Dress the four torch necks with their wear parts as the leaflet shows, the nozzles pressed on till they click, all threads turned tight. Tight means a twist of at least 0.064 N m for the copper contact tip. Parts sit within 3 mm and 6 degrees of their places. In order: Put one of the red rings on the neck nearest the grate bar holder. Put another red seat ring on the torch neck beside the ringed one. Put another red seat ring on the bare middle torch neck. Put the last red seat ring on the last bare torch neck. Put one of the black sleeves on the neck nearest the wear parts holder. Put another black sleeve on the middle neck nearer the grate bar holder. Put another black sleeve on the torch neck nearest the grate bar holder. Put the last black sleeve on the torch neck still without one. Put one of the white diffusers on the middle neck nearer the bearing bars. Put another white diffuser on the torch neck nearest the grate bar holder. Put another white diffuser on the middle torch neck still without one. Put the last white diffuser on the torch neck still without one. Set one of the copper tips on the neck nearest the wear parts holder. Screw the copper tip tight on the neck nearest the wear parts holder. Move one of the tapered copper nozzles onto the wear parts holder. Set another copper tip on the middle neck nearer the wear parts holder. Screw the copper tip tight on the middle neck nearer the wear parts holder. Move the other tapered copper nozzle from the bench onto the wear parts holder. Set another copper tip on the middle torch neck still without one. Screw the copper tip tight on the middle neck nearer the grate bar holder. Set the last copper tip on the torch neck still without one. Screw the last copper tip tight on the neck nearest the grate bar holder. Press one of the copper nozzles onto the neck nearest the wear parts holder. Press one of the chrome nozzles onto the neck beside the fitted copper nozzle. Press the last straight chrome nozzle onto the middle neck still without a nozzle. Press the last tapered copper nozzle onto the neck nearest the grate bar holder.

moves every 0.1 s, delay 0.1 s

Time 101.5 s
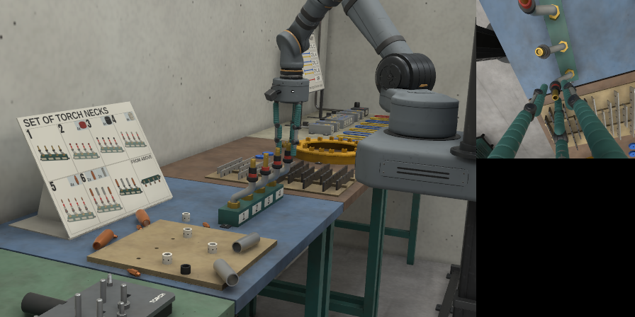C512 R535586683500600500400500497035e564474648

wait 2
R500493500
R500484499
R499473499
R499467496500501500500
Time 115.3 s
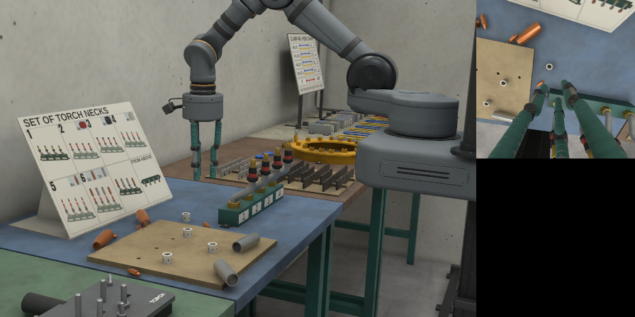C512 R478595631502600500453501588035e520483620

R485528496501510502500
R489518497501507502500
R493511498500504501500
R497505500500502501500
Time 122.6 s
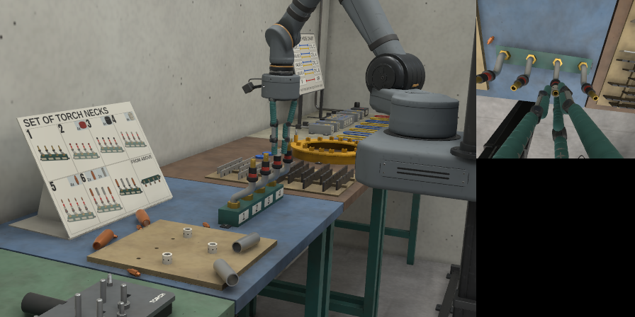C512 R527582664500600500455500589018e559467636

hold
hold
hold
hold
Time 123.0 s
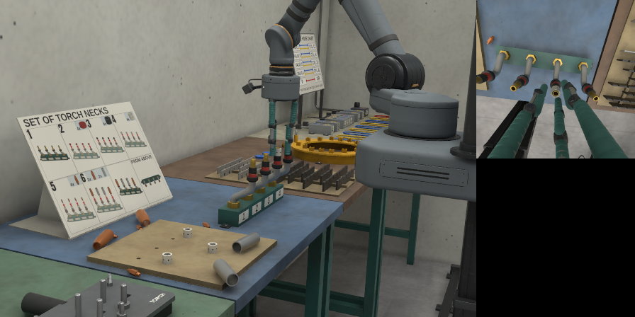C512 R527582664500600500455500589035e559467636

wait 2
R500493500
R500484500
R498476497500499500500
R494473491500498500500
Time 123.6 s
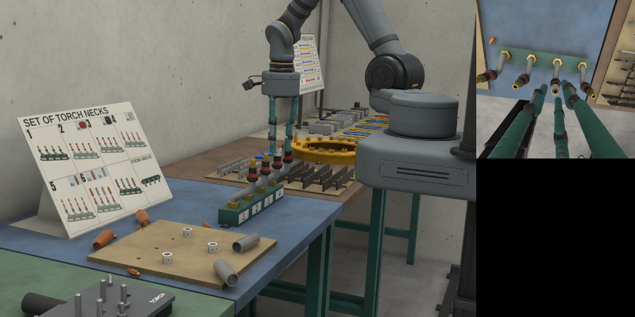C512 R527579664500600500455500589035e560466634

R487480480500497499500
R479491470500495499500e494497485
R473498462500494500500
R471500458499493500500
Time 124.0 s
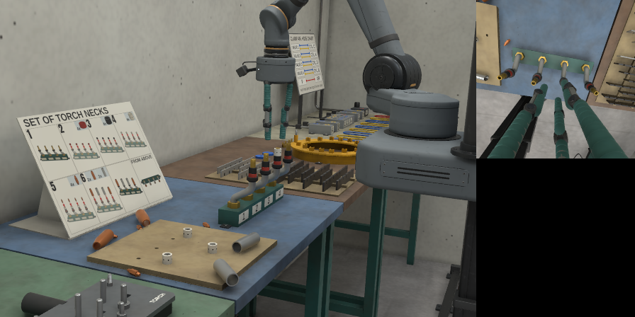C512 R521570656500600501450500587035e561462628

R470503456499493500500
R470505456500493500500
R471509456500493500500
R472512458499493500500
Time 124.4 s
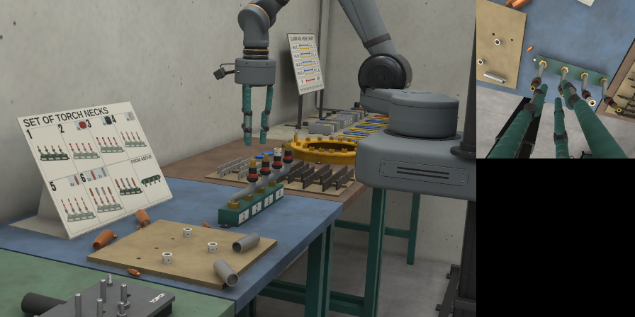C512 R508571637500600501441500581035e552462619

R472516459499493500500
R472520460500493501500
R473524461500493501500
R474526462499493501500
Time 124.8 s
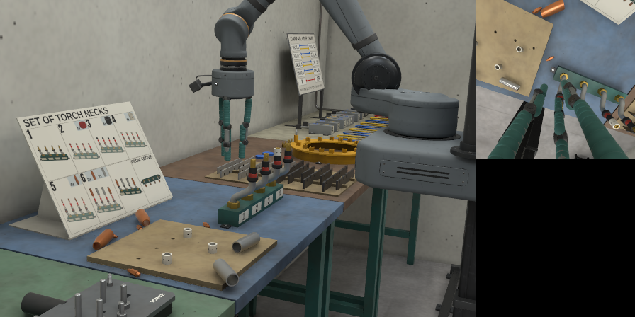C512 R495578619501600501433500574035e539466611

R476529464499493501500
R477531467500493501500
R477532468500493501500
R478532469499493501500
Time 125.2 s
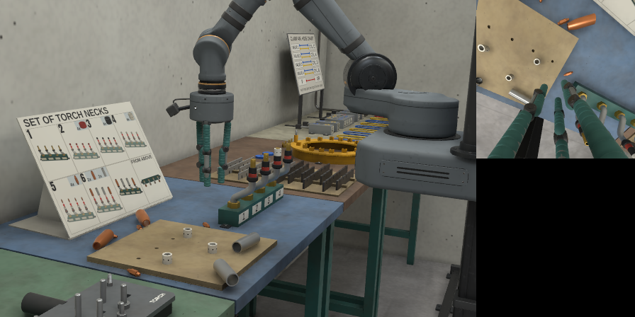C512 R484591604501600500426500567035e524474603

R482528474499494501500
R486522480500496501500
R490514486500497501500e491514491
R494508492
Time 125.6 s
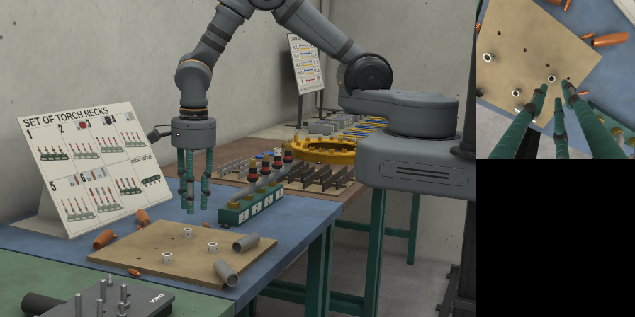C512 R476604592501600500420501560035e512483595

R498503497
hold
hold
hold
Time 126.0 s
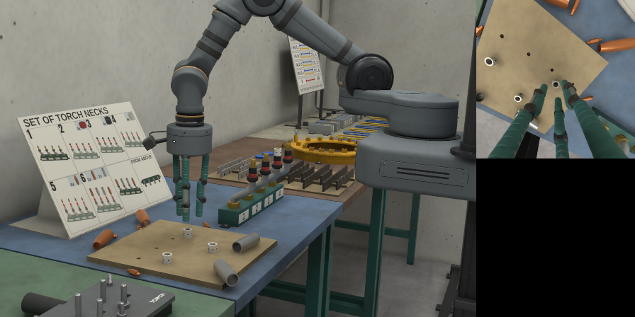C512 R474606590500600500419500559035e511485594

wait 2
R499507500500499500500
R499515500
R499520500
R499521500
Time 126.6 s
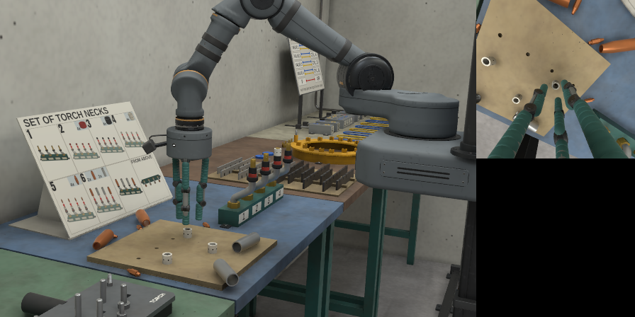C512 R474609590500600500419500558035e509488594

R500517500
R500511500500500501500
hold
R501501500
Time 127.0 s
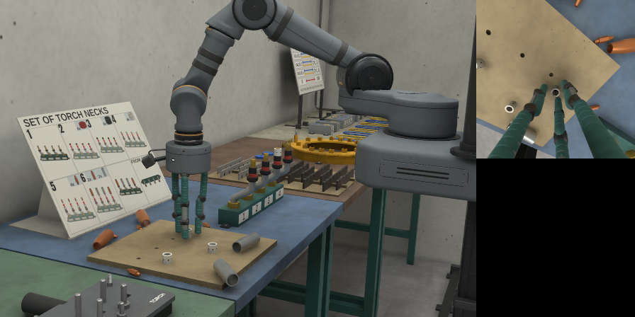C512 R474616590500600500419500558035e506493594

hold
hold
R500500500500500500479
hold
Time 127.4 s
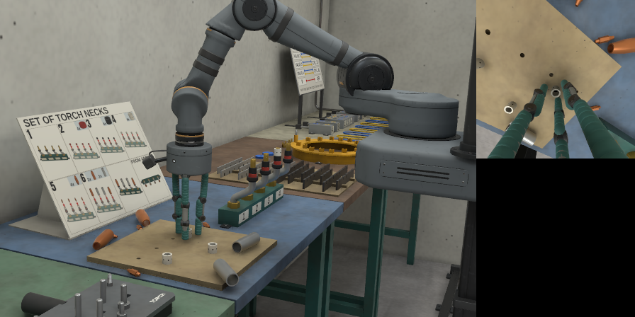C512 R474616590500600500419500558035e506493593

hold
hold
hold
hold
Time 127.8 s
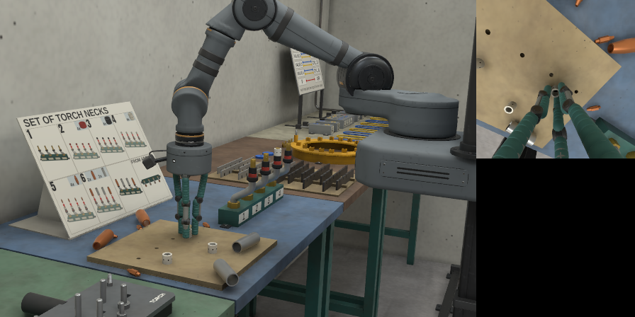C512 R474616590500600500419500558019e506493593

hold
R500500500500500500495
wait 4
R500492500
R501483501
R505474507
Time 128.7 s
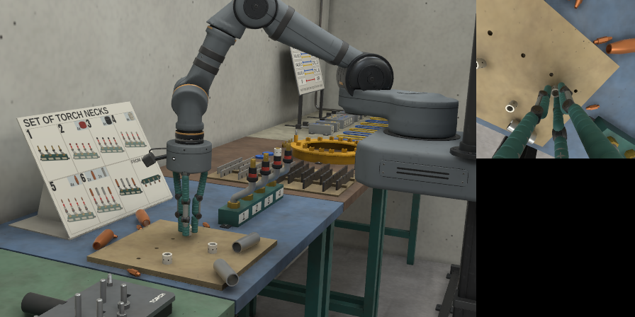C512 R474614590500600500419499558018e507492594

R509467515
R516465525
R521467534
R523468537
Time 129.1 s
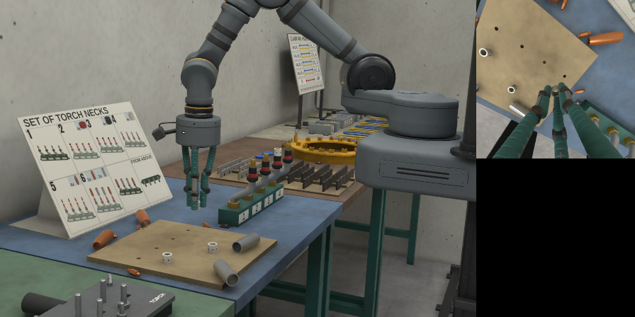C512 R479600598499600500419499558018e515481598

R524468538
R524468537
R524469537
R525471539
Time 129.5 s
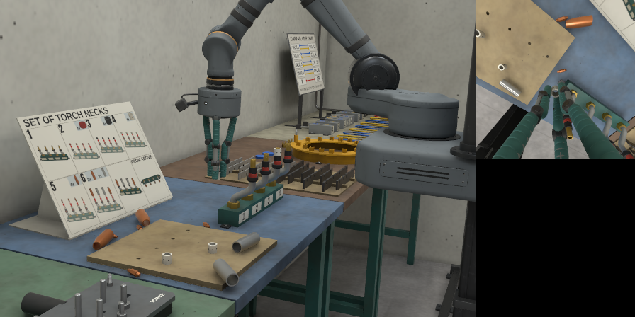C512 R490586614499600500419499558018e530471608

R526474541
R526478543
R527481544
R528485544
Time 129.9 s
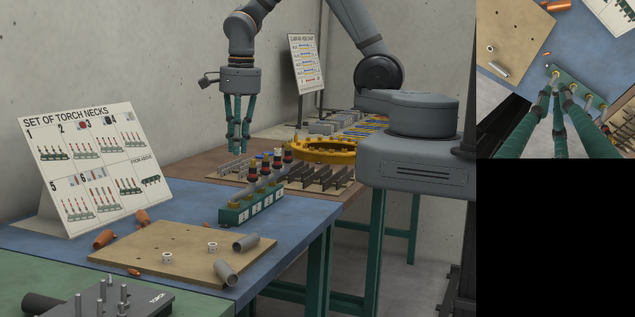C512 R502575632499600500419499558018e545464617

R528488545
R528492546
R529496546501500499500
R529499546e518505523
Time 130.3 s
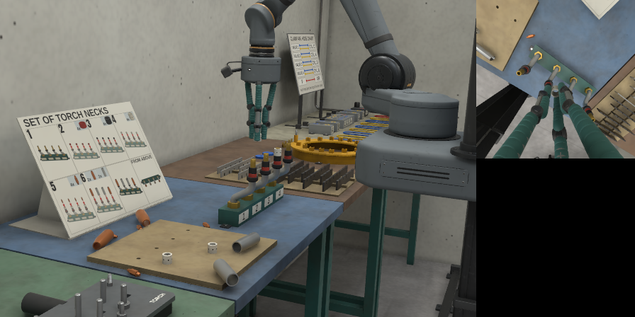C512 R515570651499600500419500558018e556463625

R528500546
R529501546
R528501543
R523501537
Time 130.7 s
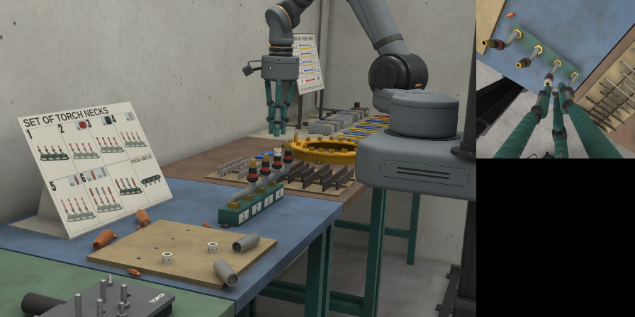C512 R528570671499600500419500558018e563465635

R518501530
R513501521
R507500512
R503500505
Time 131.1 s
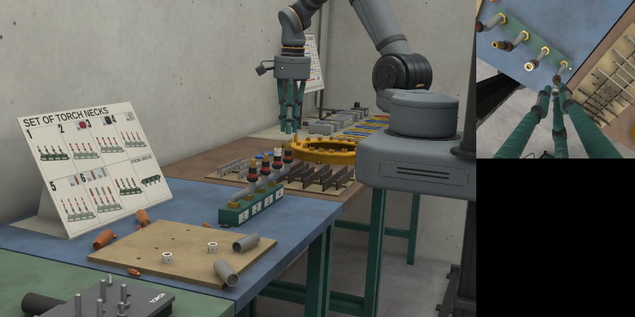C512 R535571682499600500419500558018e567467642

hold
hold
hold
hold
R499506500
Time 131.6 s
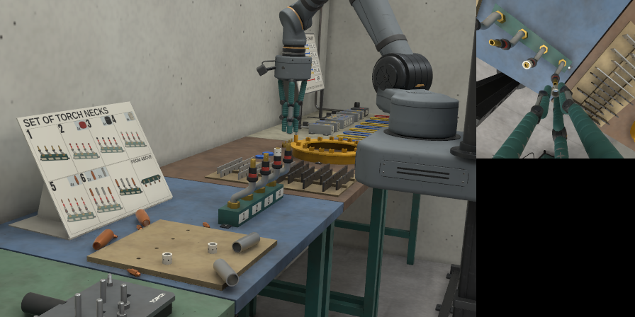C512 R536571683500600500419499558018e568468642

R498512499
R498515500
R499515500
R500515499
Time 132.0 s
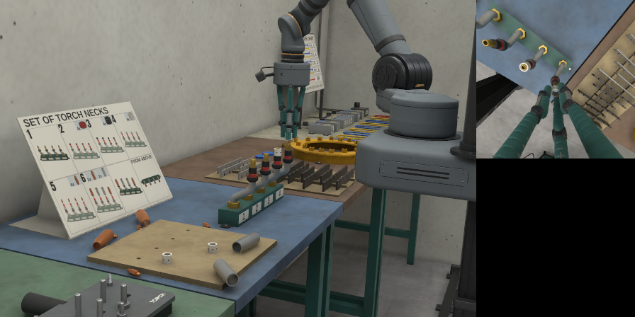C512 R535576683500600500419500558018e566469644

R500514500
R500513500
R500510500
R499505500
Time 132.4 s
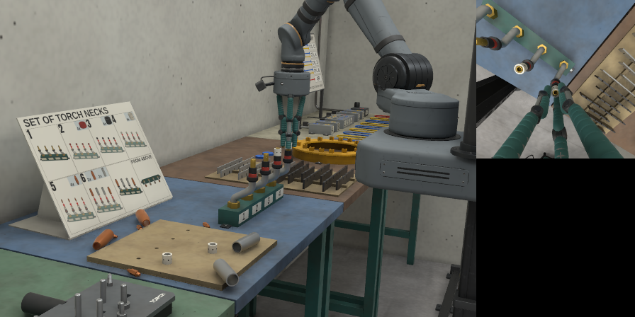C512 R535582683500600500419500558018e565471646

hold
hold
R499501500500500500517
hold
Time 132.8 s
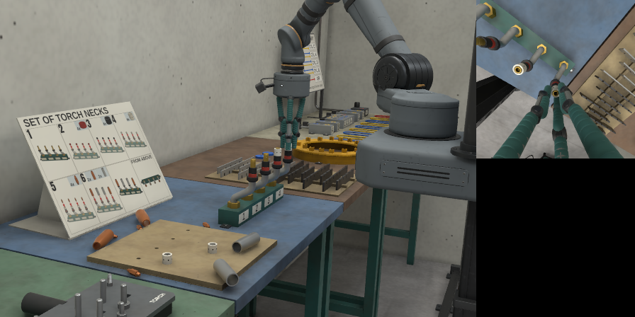C512 R535582683500600500419499558019e564472646

R500500500
hold
hold
hold
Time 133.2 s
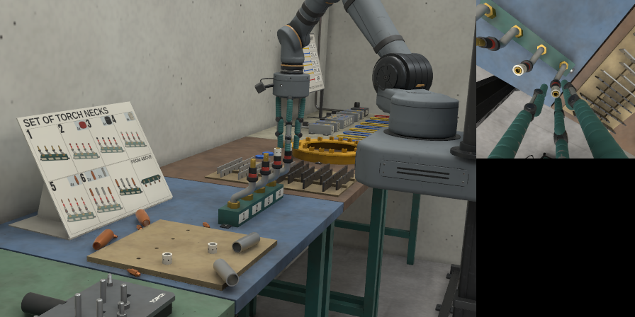C512 R535582683500600501419499558035e564472646

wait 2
R500493500
R500485499
R499476496
R497472491
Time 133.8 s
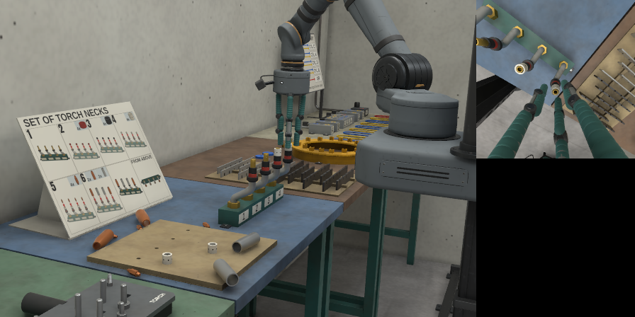C512 R535579683500600501419499558035e565470645

R492479479500499499500
R488490467500498499500
R484497457499498500500
R482500453499498500500
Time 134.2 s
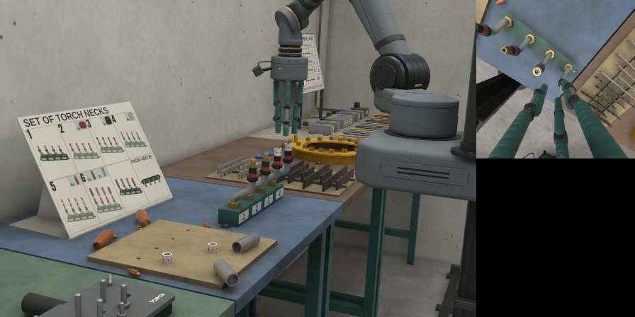C512 R532570674500600501418499557035e566465637

R482501451500497500500e495494477
R482500451
R483500451499498500500
R482501451499498500500
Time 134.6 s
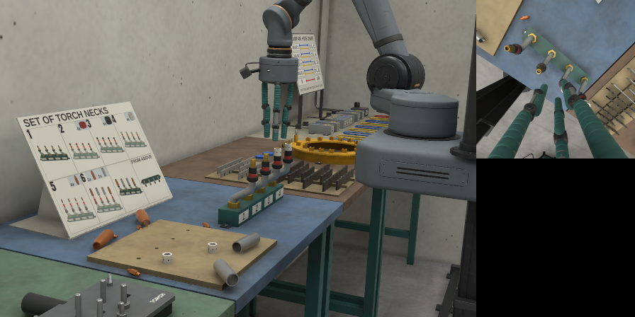C512 R524570654500600502416499554035e564461626

R481503451499497500500
R482505451
R483508452499498500500
R483511453499498500500
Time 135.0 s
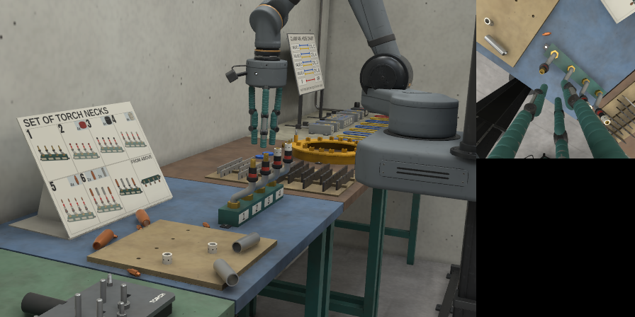C512 R515572632500600501414499551035e558460616

R482514453499497500500
R482517453499497500500
R483519454499498500500
R484521455499498500500
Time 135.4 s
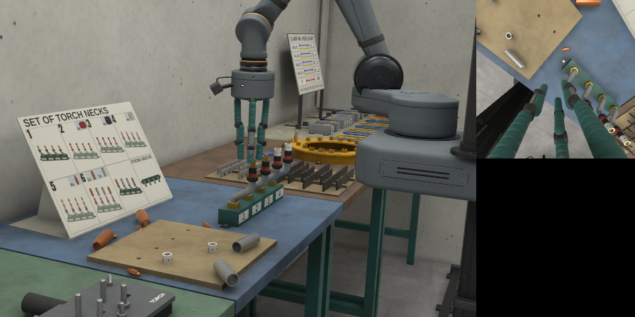C512 R507578612500600501412500548035e548461608

R485524457499498501500
R485526458499497501500e471516476
R485527459e472518475
R485527459499498501500e472519472
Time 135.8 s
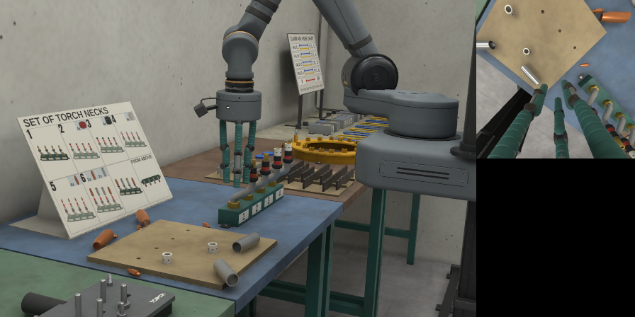C512 R500588593501600501411500545035e534466597

R485526460499498501500e473520471
R485525461500498501500e477519470
R488521467500498501500
R491517474499498501500
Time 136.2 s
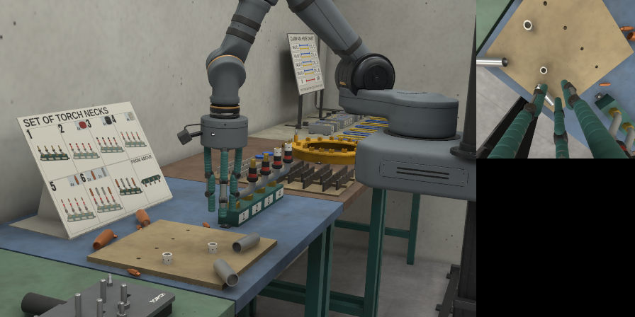C512 R493600575501600501409500543035e521475584

R493511483
R496506490
R498503496
R500501499
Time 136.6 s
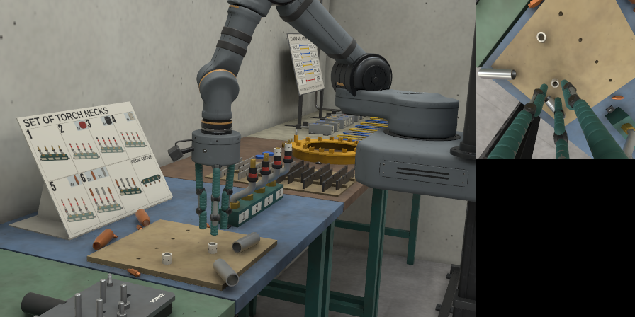C512 R490606567500600500409500541035e517480578

hold
hold
hold
R500507500500499499500
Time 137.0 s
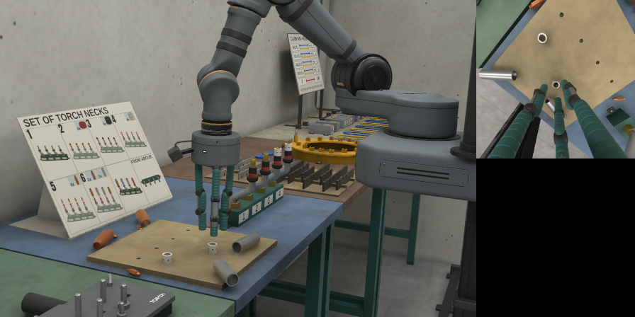C512 R490606567500600500409500541035e517480578

R499514500
R499520500
R499521500
R500516500
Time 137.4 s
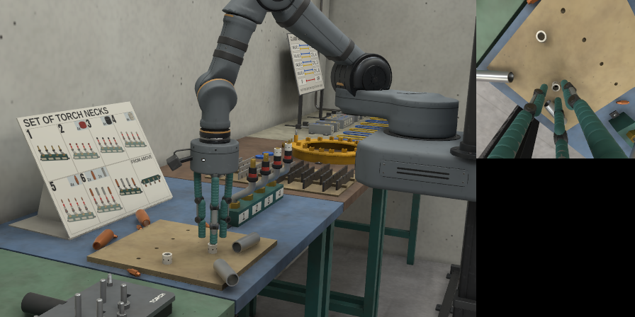C512 R490611567501600500408501540035e513484576

R500510500
R500505500
hold
hold
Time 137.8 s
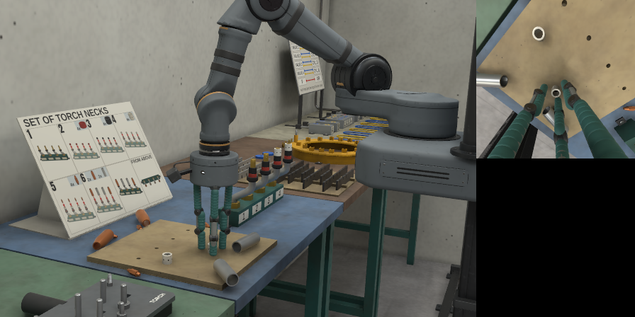C512 R490616567501600500408501540035e511488575

R500500500500500500479
hold
hold
hold
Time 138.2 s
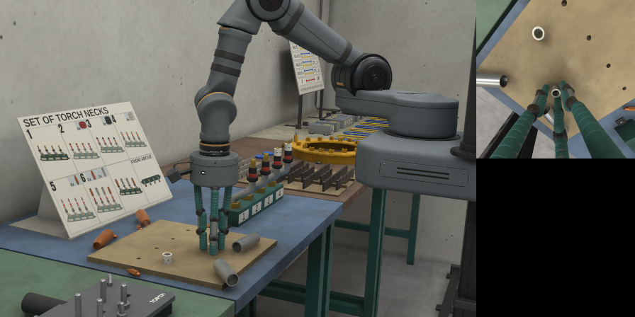C512 R490617567501600500408501540024e511488576

hold
hold
hold
R500500500500500500494
hold
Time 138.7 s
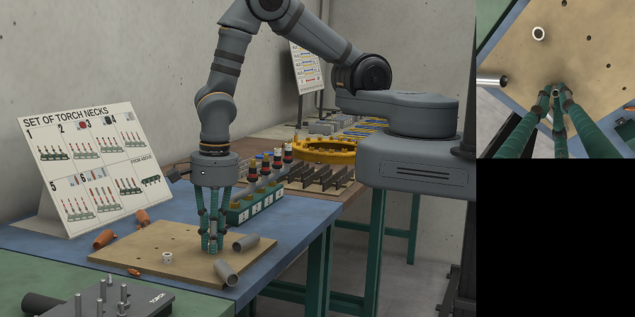C512 R490617567501600500408501540019e511488575

hold
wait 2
R500492500
R500484501
R503473507
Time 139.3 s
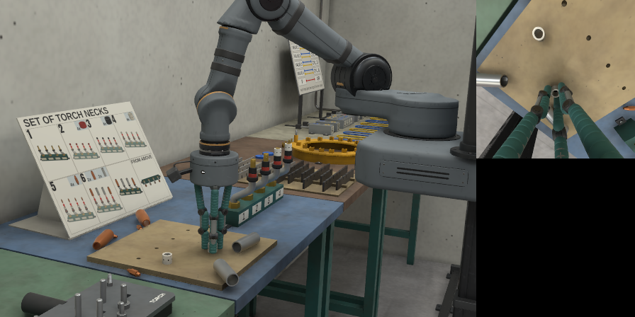C512 R490615567500600500408500540018e511487576

R505465514
R508462524500500500500
R511463532
R513462536
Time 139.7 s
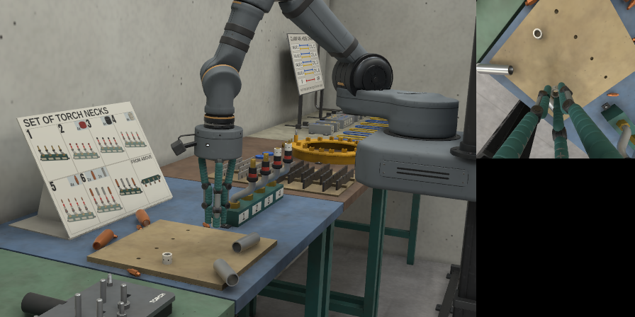C512 R492601572500600500408500540018e520476582

R513463537
R514465538
R515468540
R515472542
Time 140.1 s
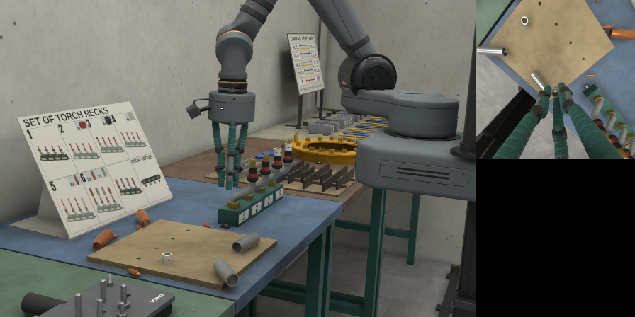C512 R498585588499600499408500540018e535465595

R516475545501500499500
R516480547
R517484548
R518489550
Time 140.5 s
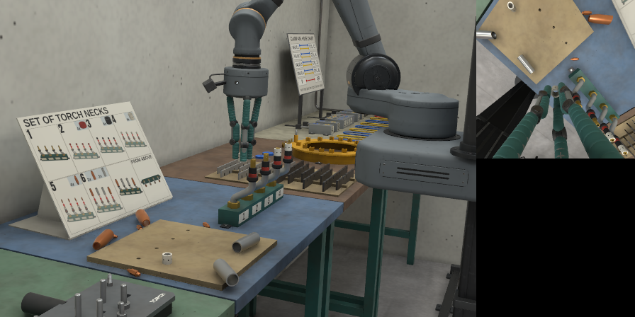C512 R505574607499600500408500540018e549460605

R518493550
R517497549
R516499547
R514501541
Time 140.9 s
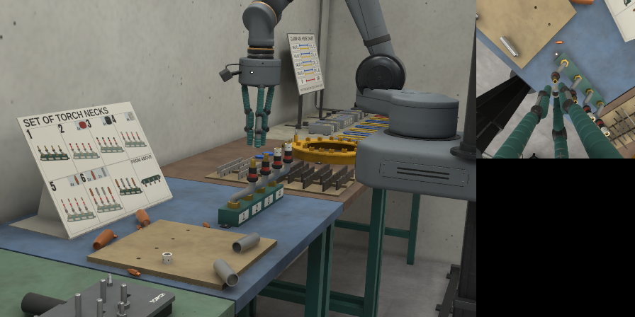C512 R513570628500600499408500540018e557459615

R512501533
R508501522
R504500513
R501500506
